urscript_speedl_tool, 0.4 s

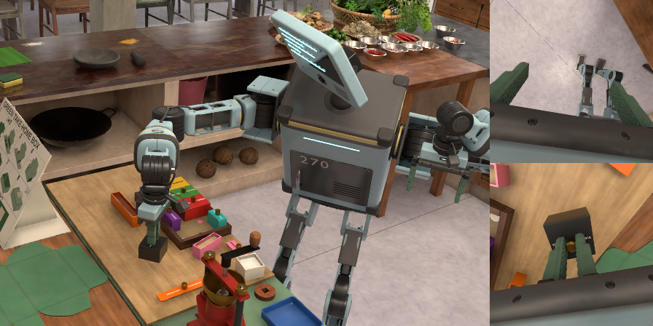R -151 961 1303, -1 100 0, -25 0 -97, 13. L 560 772 1336, -1 100 -1, -94 0 33, 110. Base. Camera 1875, 5 48 88, 100 -9 0

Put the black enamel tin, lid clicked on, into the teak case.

speedl(in_tool([0.085, -0.214, -0.039, 0.00, 0.00, -0.91]), a=5) # right
rq_move(254) # right
speedl(in_tool([0.000, 0.000, 0.000, 0.00, 0.00, 0.00]), a=5) # left
rq_move(0) # left
set_base([0.000, 0.000, 0.000])
